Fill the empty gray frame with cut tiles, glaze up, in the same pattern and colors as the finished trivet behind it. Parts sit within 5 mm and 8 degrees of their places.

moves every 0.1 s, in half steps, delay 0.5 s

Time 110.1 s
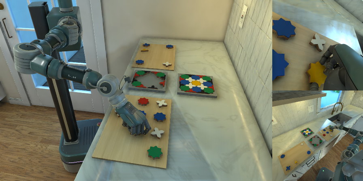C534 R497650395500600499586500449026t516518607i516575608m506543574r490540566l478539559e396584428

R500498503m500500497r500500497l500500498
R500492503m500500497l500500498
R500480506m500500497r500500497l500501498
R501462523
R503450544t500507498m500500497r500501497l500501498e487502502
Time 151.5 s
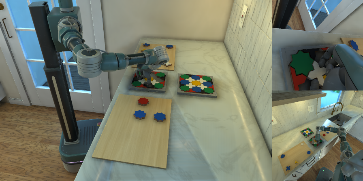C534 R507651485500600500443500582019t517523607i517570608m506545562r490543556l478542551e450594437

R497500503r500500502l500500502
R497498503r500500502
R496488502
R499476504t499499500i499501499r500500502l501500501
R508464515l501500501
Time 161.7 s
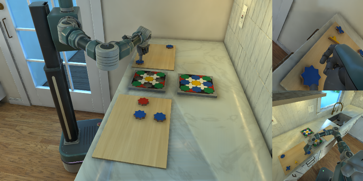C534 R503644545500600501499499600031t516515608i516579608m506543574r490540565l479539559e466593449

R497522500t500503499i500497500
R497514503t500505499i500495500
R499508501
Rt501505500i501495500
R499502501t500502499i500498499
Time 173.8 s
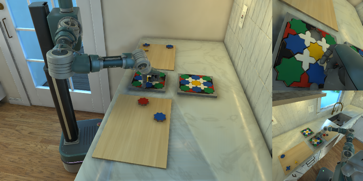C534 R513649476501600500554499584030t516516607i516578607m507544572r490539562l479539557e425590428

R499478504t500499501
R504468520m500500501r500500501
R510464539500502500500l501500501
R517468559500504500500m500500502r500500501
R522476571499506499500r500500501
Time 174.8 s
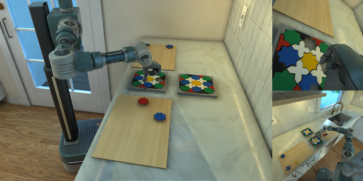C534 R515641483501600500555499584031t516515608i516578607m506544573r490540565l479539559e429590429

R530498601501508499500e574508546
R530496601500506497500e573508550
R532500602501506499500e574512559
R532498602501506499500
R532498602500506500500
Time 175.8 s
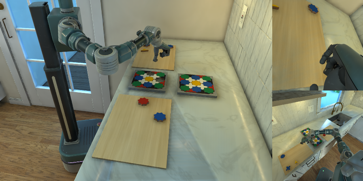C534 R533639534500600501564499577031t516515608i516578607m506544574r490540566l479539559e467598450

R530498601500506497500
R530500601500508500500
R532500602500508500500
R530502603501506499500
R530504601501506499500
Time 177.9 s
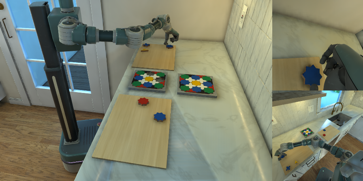C534 R557645606500600500575500566031t516515608i516578607m506544574r490540566l479539559e493599520

Rt500505499i500496500
R496502502t500502500i500499500
Rt500504500i500496499m500500498r500500498l500500499
Rt500506499i501494498m500500497r500500497l500500497
Rm500500497
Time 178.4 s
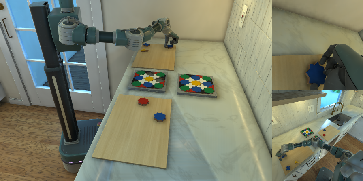C534 R557650606500600500575500566028t516517607i516575607m506544574r490540566l479539559e493601520

Rt500507498i501493498m500500497r500500497
R497500500m500500497r500500497l501501498
R497492500m500500497l501501498
R496482499m500500497r500500497l500501498
R489462482
R481450461500498500500m500500497r500501497l500500498
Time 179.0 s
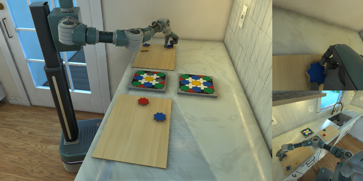C534 R557650606500600501575499566025t516519607i516574608m507544571r490540563l479539557e493602520

R476452440501496499500e505480429
R470466429500494500500m500500497r500501498l500501498e499484415
R465478414500492500500
R459488403499492501500
R457496396499492501500m500501499r499501499l500500499
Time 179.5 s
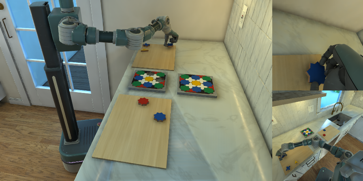C534 R556645603500600500575500566025t516519607i516575608m507544567r490540559l479541554e493600518

R457498399500490500500
R457500399500490500500
R457500399499490501500e454500399
R458500397499492501500e450494406
R458500397499492501500
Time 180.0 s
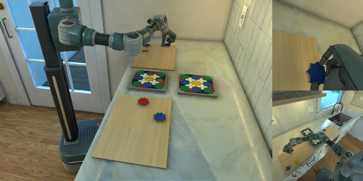C534 R548639582501600501571499570025t516519607i516575608m507544564r490541557l478542552e492597494

R456500397499490501500
R456502397499490501500
R457500399500492500500
R459502400499492501500
R459504400499490501500
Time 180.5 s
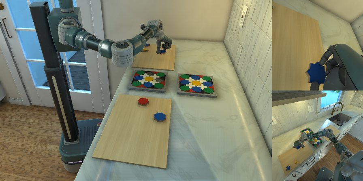C534 R537638554501600501565498576026t516519607i516575608m507545563r490542556l478541551e480598466

R460508401500490503500
R463512413500492500500
R468516428500494500500
R476518446499496501500
R483518463499496501500
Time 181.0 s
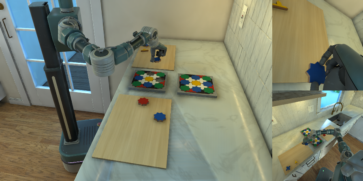C534 R526639527501600501559499581026t516519607i516575608m507545563r490542556l478541551e461598445

R491516481
R495512493
hold
R497502503
hold
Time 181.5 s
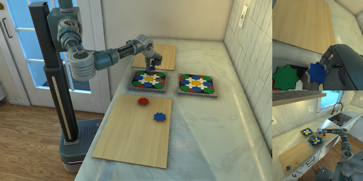C534 R518643507501600501554499584026t516519607i516575608m507545563r490542556l478541551e443595434

hold
R499504504
R499510504
R500514503
R499514501t501505499i501494498r500501500
Rt500502500i500498500
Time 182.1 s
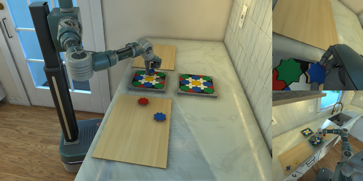C534 R517645505501600501553499585026t516519607i516575608m507545563r490542556l478541551e441595433

R497502503t500499500i500501500r500499500
R497500503i500502500r500499500
Rt499498500i499503500
hold
Ri500503500
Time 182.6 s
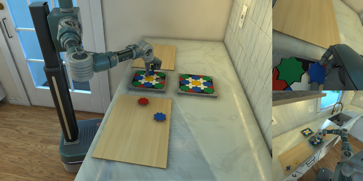C534 R518649505500600500553499585026t516519607i516574608m507545563r490543556l478541551e442596433

Rt500499500i500502500
hold
Rt500499501
hold
hold
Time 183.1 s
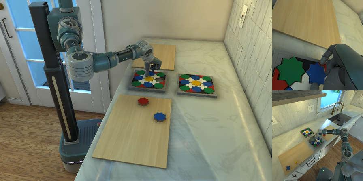C534 R518649505501600501553499585029t516517607i516577608m507545563r490542556l478541551e442596433

hold
R497490500
R497478497
R499466483500502500500t500499500m500499503r500499502l500499501
R500462465500504500500m500500506r500498503l501497503
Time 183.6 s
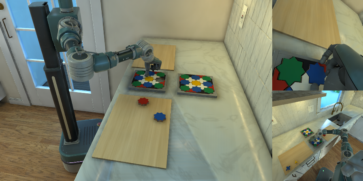C534 R518649505501600500553499585030t515517607i516578608m507545563r490542556l478541551e442596433

R500466443500506500500m500500506r500499506l501498505
R502474429500506500500m500500506l501499503
R503484413500506500500m500499505r500500503l500500502
R504490404500508500500m500499504r500500502l500500502
R504496398500508500500r500500502
R504496398500508500500r500500502l501500502
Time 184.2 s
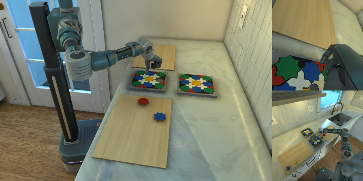C534 R518643501500600500555499584030t516516608i516578608m507544566r490541558l478540552e439594432

R505498399499508499500r500500502l501500502
R504498398497508500500r500500502
R504498398499508501500m500500501
R504498398500508500500l500500501
R505500399500508500500
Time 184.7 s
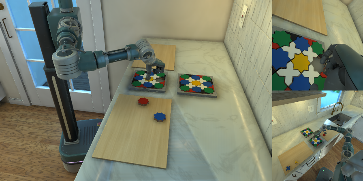C534 R519639478500600501560499580030t516516608i516578608m507543573r490540563l478539557e429591429

R504500398499508499500
R505502399499508499500
R504504401500510500500
R503508413500508500500
R504512428499506499500
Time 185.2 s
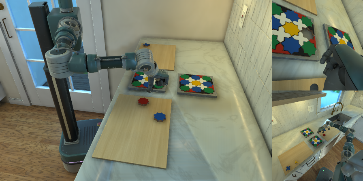C534 R520639450501600500566499575030t516516608i516578608m507543574r490540566l479539559e425589428

R502514448497504500500
R500514462499504501500
R499512480
R497510494
R496506502499500499500
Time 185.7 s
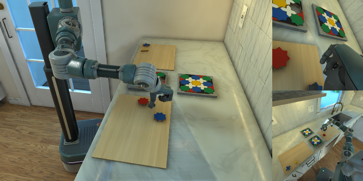C534 R522640423501600501571499570030t516516608i516578608m507543574r490540566l478539559e428590429

hold
hold
hold
R500510506
R502520507
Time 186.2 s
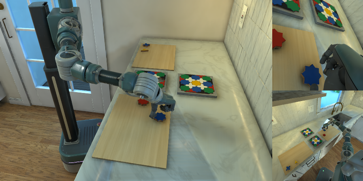C534 R522644414500600500573500568030t516516608i516578608m507543574r490540566l478539559e432592430

R500524506
R497520503t500502499i500497500
R497512503t501504499i501495500
R497506503
Rt501505499i500496500
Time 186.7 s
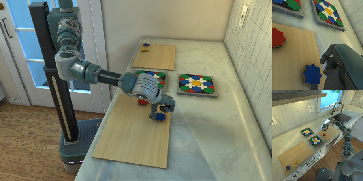C534 R522645414501600500573500568030t516516608i516578608m507543574r490540566l478539559e432592430

Rt500502499i500499499m500500499
R497500503499500501500t500504499i500496499m500500497r500500498l500501498
Rt500506498i501494498r500500497l501500497
Rt500506499m500500497l501501497
Rt500507499m500500497r500500497l501501497
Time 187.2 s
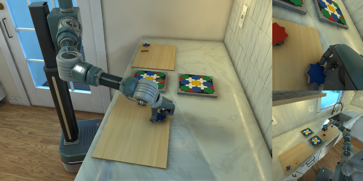C534 R523650414501600500573500568026t516518607i517574608m507543574r490540566l479539559e433593430

R497498503m500500497r500500497
R497492503m500500497l500500498
R497480506m500500497r500500497l500500498
R500462521501498499500
R499450543501496499500m500500497r500501497l500501498
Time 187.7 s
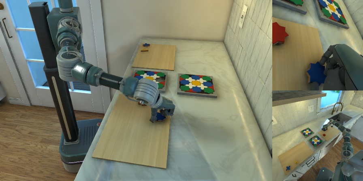C534 R522650414500600499573500568025t516519607i516574607m507543571r490540563l479539556e433593430

R500454565500494500500
R502466578500492500500
R506480595500490500500m500501498r500501498l500501499
R505490607500488500500
R505494613500488500500
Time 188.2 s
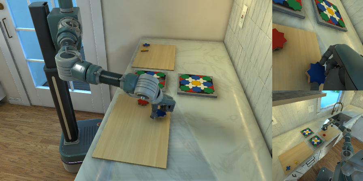C534 R523645417501600500573500569025t516519607i516575607m507543567r490540559l479540553e432593430

R505496613501488499500m500501499r499502499l500500499
R507498614501488499500
R505500613500488500500
R507504612500488500500
R508506610501488499500
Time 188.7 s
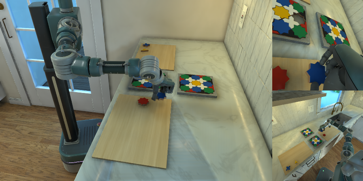C534 R525639441500600500566500575025t516519607i516575607m507544563r490542556l478542551e429591429

R506512597501490499500
R504516582500492500500e532510513
R500520562500494500500
R502518545500496500500
R500518524
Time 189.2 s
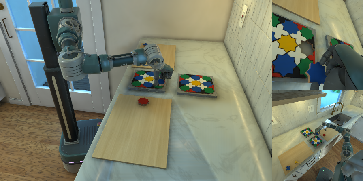C534 R527640470501600500558500582026t516519607i516575607m507545563r489543555l478542551e435593431

R498512509501498499500
R496506502
R496500502500500500500
hold
R499498501
